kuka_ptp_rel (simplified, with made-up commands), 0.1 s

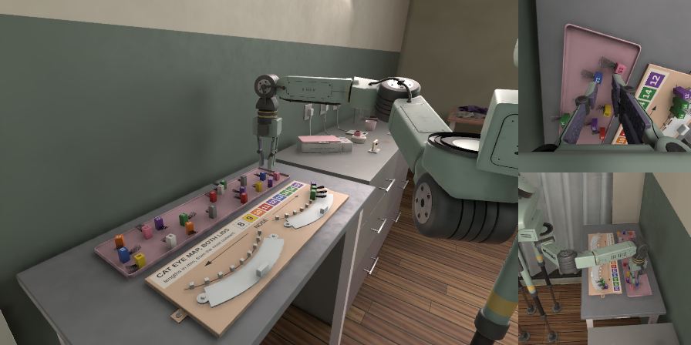R joints 63 110 -92 81 -70 91 91, 762 -212 66, 0 0 -100, -96 -27 0, 24. Torso joints 556. Base. Camera 243 509 391, 56 -74 -38, -79 -61 1

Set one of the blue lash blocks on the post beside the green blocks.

PTP_REL {A1 -0.56, A2 -0.15, A3 -0.47, A4 -1.03, A5 0.20, A6 -0.12, A7 2.45}
